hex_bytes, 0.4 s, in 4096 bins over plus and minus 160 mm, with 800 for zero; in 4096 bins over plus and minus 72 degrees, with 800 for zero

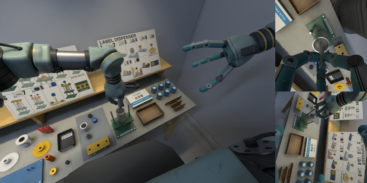R 202 227 325, -79 60 12, -16 -40 90, 142, tips 0 -82 147, 71 41 147, -71 41 147. L -92 435 326, 0 100 0, 47 0 -88, 6, tips 0 12 144, 9 -5 143, -9 -5 144. Base. Camera 1499, 0 73 68, 100 0 0

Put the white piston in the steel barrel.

8008008008008008000008008008008008008008008008007FA7FE87B800800800FFF8008008008008008007F180280F800800800
